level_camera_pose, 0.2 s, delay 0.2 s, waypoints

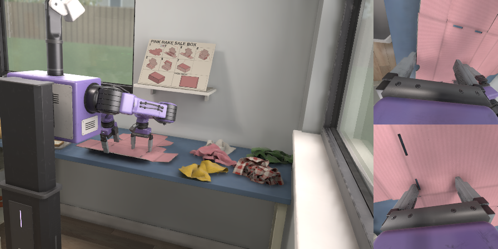R -213 614 1748, 1 100 1, -95 0 31, 93. L -358 568 1632, 9 96 28, 30 -29 91, 94. Base. Camera 629, 2 25 97, 100 -7 0
R447654687501600501405500531093 L410642658509596528530471591094 B500500500

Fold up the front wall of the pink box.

R446658686500600500405500531094 L410634670509596528529471591094
